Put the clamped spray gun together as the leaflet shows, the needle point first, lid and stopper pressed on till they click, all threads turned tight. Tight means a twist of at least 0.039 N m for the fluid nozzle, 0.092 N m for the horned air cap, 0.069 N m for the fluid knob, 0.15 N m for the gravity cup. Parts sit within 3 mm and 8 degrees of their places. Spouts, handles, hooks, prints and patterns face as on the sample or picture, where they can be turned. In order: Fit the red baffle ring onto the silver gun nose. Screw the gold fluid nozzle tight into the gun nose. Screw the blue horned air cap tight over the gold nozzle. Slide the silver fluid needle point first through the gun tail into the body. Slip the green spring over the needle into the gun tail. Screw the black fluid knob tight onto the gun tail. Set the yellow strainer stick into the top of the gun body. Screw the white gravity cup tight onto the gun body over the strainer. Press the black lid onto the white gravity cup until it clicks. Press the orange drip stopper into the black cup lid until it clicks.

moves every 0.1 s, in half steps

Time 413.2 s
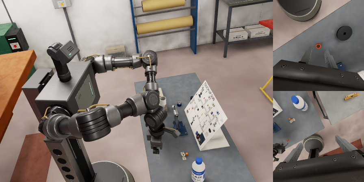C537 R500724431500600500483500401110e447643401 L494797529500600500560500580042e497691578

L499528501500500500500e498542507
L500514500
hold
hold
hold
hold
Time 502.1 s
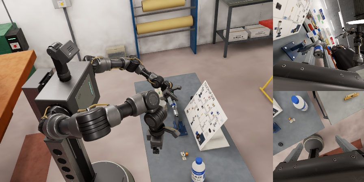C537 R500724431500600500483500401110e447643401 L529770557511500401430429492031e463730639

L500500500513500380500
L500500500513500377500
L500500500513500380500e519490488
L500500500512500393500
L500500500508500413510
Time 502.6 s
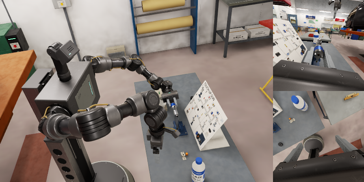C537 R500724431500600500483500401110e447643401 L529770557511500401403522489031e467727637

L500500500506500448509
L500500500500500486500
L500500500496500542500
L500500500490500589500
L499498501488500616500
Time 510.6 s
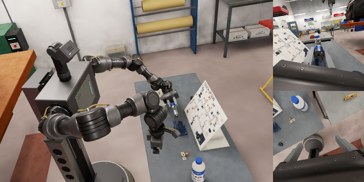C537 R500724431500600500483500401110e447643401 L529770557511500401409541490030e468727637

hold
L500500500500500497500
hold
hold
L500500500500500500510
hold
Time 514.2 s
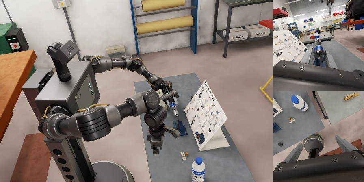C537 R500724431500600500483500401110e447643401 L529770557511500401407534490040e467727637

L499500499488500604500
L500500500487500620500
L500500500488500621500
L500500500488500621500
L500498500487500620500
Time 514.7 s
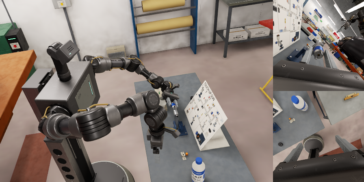C537 R500724431500600500483500401110e447643401 L529770556511500401422438491040e464729639

L499500501487500620500
L499500501488500613500
L500500500490500600500
L500500500491500572485
L500498500495500535500
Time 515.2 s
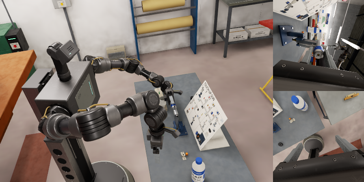C537 R500724431500600500483500401110e447643401 L529770557511499401492400500031e462732639

L500500500502500484500
L500500500509500431500e513484499
L500500500512500393500
L500500500515500379493
L500500500513500377504
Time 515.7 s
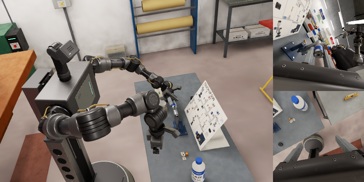C537 R500724431500600500483500401110e447643401 L529770557511500401430429492031e464730639

L500500500512500379500
L500500500512500379500
L500500500513500380500
L500500500513500386500
L500500500510500400500
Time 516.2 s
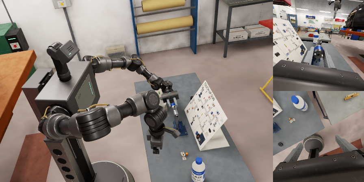C537 R500724431500600500483500401110e447643401 L529770556511500401403522489031e467727637

L500500500508500429500
L500500500504500466500
L500500500500500489500
hold
hold
L500500500500500500510
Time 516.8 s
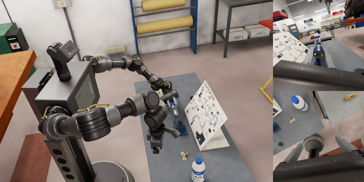C537 R500724431500600500483500401110e447643401 L529770556511500401411545490031e468727636

L500500500500500500509
hold
hold
L499500499500500508500
L499500499494500547500
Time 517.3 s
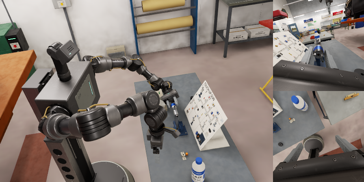C537 R500724431500600500483500401110e447643401 L529770556511500401409541490040e468727636

L500500500490500589500
L500500500488500616500
L500498500487500620500
L500498500487500623500
L499500501488500621500
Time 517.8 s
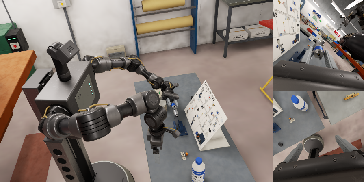C537 R500724431500600500483500401110e447643401 L529770556511500401416446491040e465729638

L500500500487500620500
L500500500487500617500
L500500500488500607500
L500498500490500589485
L500500500494500552500
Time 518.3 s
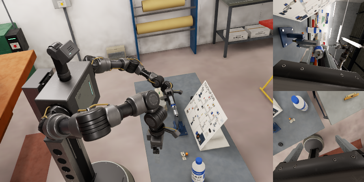C537 R500724431500600500483500401110e447643401 L529770556512499401489401499031e462732639

L500500500498500513500
L500500500506500456500
L500500500511500410500
L500500500513500383493
L500500500515500379504
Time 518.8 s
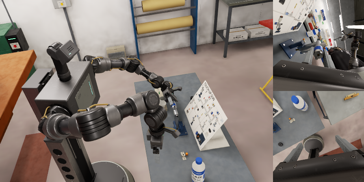C537 R500724431500600500483500401110e447643401 L529770556511499401438422493031e463731639

L500500500513500377500
L500500500513500377500
L500500500513500380500
L500500500513500380500e519488488
L500500500512500393500
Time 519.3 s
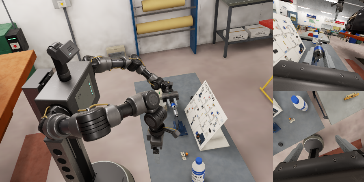C537 R500724431500600500483500401110e447643401 L529770556511500401402514489031e466728638

L500500500508500413500
L500500500506500448500
L500500500502500479500
hold
hold
L500500500500498500510
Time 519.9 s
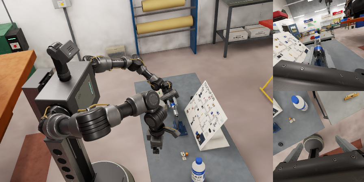C537 R500724431500600500483500401110e447643401 L529770556511500401411545490031e468727636

L500500500500498500509
hold
hold
L500500500500500508500
L500500500494500547500
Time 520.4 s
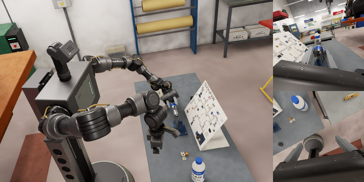C537 R500724431500600500483500401110e447643401 L529770556511500401410543490040e468727636

L500500500490502589500
L500500500487502614500
L499500499487500620500
L499500499487500623500
L500500500487500623500
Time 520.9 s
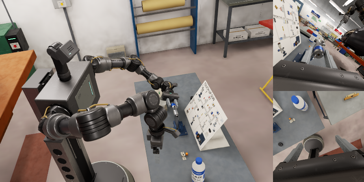C537 R500724431500600500483500401110e447643401 L529770556511499401411455490040e465729638

L500498500487500620500
L500498500488500618500
L499500501488502607500
L500500500490500589485
L500500500496500554500
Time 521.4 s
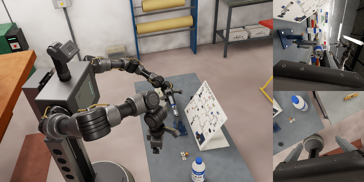C537 R500724431500600500483500401110e447643401 L529770556511499401484401499040e462732639

L500498500500500511500
L500500500506500456500
L500500500510500408500
L500500500512500384500
L500500500512500379493
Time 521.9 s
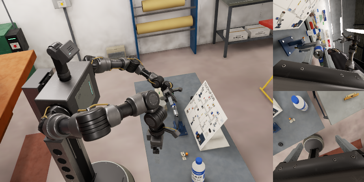C537 R500724431500600500483500401110e447643401 L529770556511500401446416494031e463731639

L500500500513500386504
L500500500512500396500
L500500500510500414500
L500500500506500431500
L500500500506500439500
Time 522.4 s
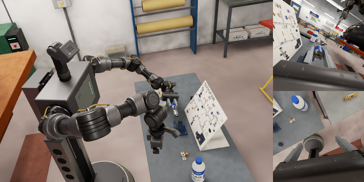C537 R500724431500600500483500401110e447643401 L529770556511500401402482489031e465728638

L500500500506500442500e512494492
L500498500506500445500
L500500500506500445500
L500500500506500445500
L500502500506500448500
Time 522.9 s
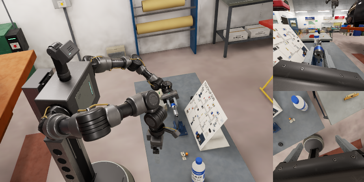C537 R500724431500600500483500401110e447643401 L529770556511500401405529489031e467727637

L500500500504500463500
hold
hold
hold
L500500500501500499490
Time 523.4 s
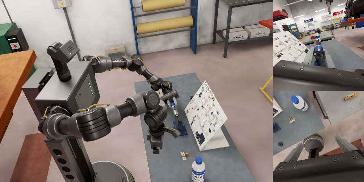C537 R500724431500600500483500401110e447643401 L529770556511500401411544490031e468727636

hold
L500500500498500524500
L500500500492500568500
L500500500488500604500
L500500500487500620500
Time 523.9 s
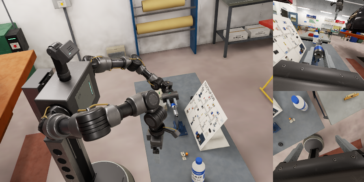C537 R500724431500600500483500401110e447643401 L529770556511500401401497489031e467728637

L500498500487500623500
L500498500487500623500
L500498500487500623500
L500500500487500623500
L500500500487502620500
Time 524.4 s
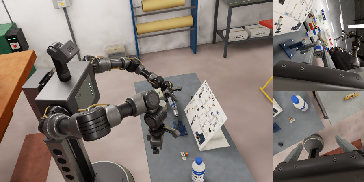C537 R500724431500600500483500401110e447643401 L529770556511500401454411495031e463730639

L500500500487502620500
L500500500487500623500
L500500500485500621500
L500500500487500623500
L500500500487500620500
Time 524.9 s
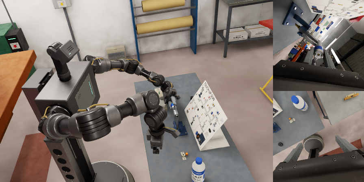C537 R500724431500600500483500401110e447643401 L529770556511500401553416506031e461734639

L500500500487500614500
L500500500488500604500
L500500500492500576500
L500500500496500539500
hold
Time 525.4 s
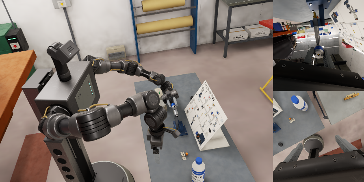C537 R500724431500600500483500401110e447643401 L529770556511500401593465511031e459737638

hold
hold
L500500500500500500510
L500500500500500500509
hold
L500500500
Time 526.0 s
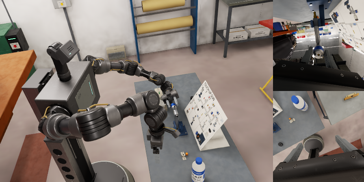C537 R500724431500600500483500401110e447643401 L529770556511500401593466511040e459737638

L500500500504500475500
L500500500508500429500
L500500500512500396500
L500500500513500380500
L500498500512500379500
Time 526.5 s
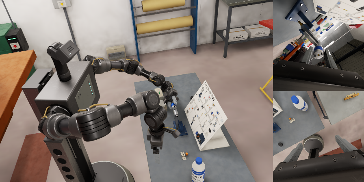C537 R500724431500600500483500401110e447643401 L529770556511500401548412506040e460735639

L499498499513500377500
L500500500513500380500e511480503
L500500500513498380500
L500500500512500379500
L500500500512500379500
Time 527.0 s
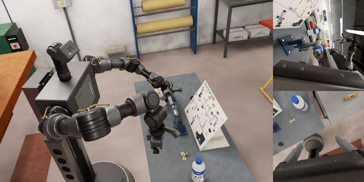C537 R500724431500600500483500401110e447643401 L529770556511500401448414495040e463731639

L500500500512500379500
L500500500513498380500
L499500499513498377500
L499500499513500377500
L500500500513500383500
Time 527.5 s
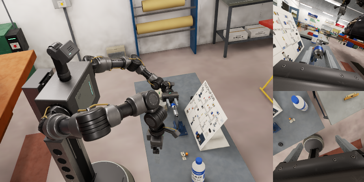C537 R500724431500600500483500401110e447643401 L529770556511500401401502489040e466728638

L500500500512500390500
L500498500510500417500
L499500499504500458500
hold
hold
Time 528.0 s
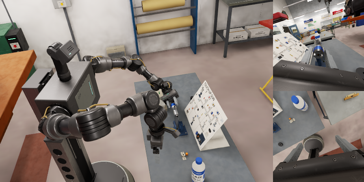C537 R500724431500600500483500401110e447643401 L529770556511500401413547490040e468727636

L500498500500500500485
hold
hold
L500500500
L500500500496500525500
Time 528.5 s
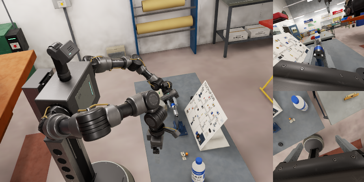C537 R500724431500600500483500401110e447643401 L529770556511500401412547490031e468727636

L500500500494500569493
L500500500488500604504
L500500500487500617500
L500500500487500620500
L500500500487500623500
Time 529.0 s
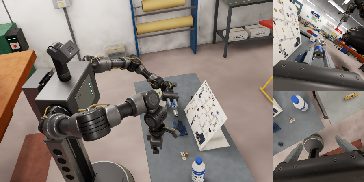C537 R500724431500600500483500401110e447643401 L529770556511500401409459490031e465729638

L500500500487502623500
L500500500485502621500
L500500500487500623500
L500500500487500623500
L500500500487500620500e494508500
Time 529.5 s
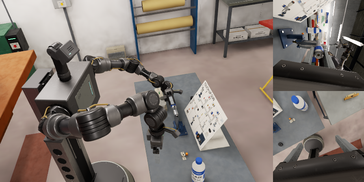C537 R500724431500600500483500401110e447643401 L529770556511500401490400499031e462732639

L500500500487500620500
L500500500487500623500
L500500500487502623500
L500500500487502617500
L500500500488500610500
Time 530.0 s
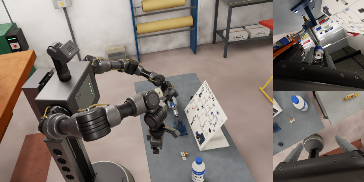C537 R500724431500600500483500401110e447643401 L529770556511499401580440509031e460735639

L500500500492500582500
L500500500494500544500
hold
hold
hold
L500500500500500500510
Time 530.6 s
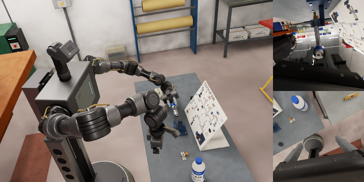C537 R500724431500600500483500401110e447643401 L529770556511499401593465511031e460737638

L500500500500500500509
hold
hold
L500498500504500475500
L500500500509500431500
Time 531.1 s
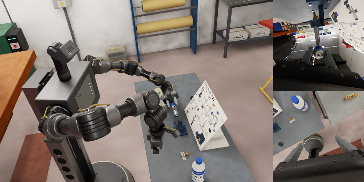C537 R500724431500600500483500401110e447643401 L529770556511499401591461511040e460736638

L500500500512500396500
L499500499513500380500
L499498499512500379500
L500500500513500377500
L500500500513500377500
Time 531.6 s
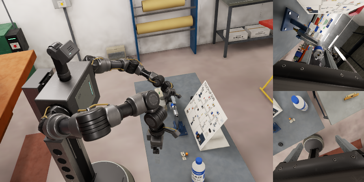C537 R500724431500600500483500401110e447643401 L529770556511500401519402503040e461733639

L500500500513498377500
L500500500513498380500
L500500500513500380500
L500500500513500377500
L500500500513500377500
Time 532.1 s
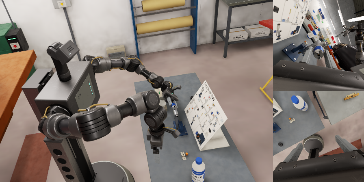C537 R500724431500600500483500401110e447643401 L529770556511500401425434492040e464729639

L500500500512500379500
L500498500512500379500
L499500499512500384500
L499500499512500393500
L499500499508500418500
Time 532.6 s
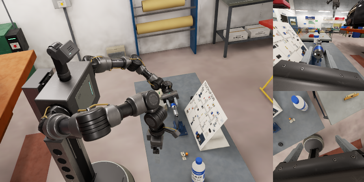C537 R500724431500600500483500401110e447643401 L529770556511500401405529489040e467727637

L500500500506500456500
L500500500
hold
L500500500499500501485
hold
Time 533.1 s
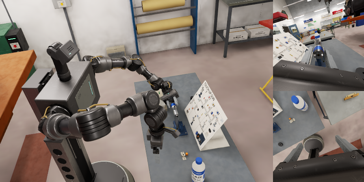C537 R500724431500600500483500401110e447643401 L529770556511500401412547490040e468727636

hold
hold
hold
hold
L500498500498500524494
L500498500494500569500
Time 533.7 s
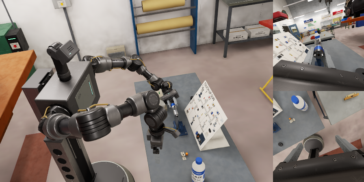C537 R500724431500600500483500401110e447643401 L529770556511500401410542490030e467727637

L500498500488500604500
L500498500487500620500
L500498500487500620500
L500498500487500623500
L500498500487500620500e493506504
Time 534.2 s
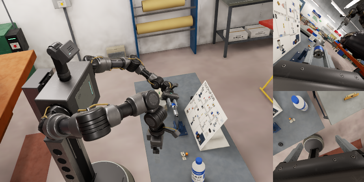C537 R500724431500600500483500401110e447643401 L529770556511500401415449490030e464729639

L500498500487502620500
L500498500487502620500
L500498500487500623500
L500500500487500623500
L501500501487500620500
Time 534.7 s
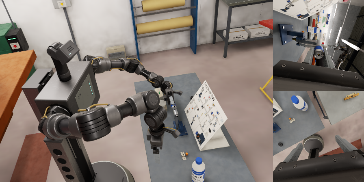C537 R500724431500600500483500401110e447643401 L529770556511500401501400500030e462732640

L503500500485500621500
L501500499487502623500
L501500499487502617500
L500500500488500607500
L500502500492500582500
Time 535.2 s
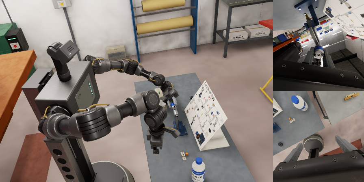C537 R500724431500600500483500401110e447643401 L529770556511500401585448510030e460736639

L500502500496500542500
L500502500498500513500
hold
hold
L500502500500500500510
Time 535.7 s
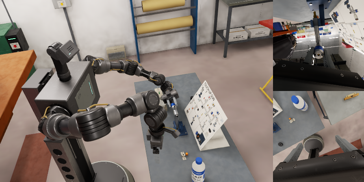C537 R500724431500600500483500401110e447643401 L529770556511500401593465511030e459737638

hold
hold
hold
L500498500500500492500
L500498500506500453500
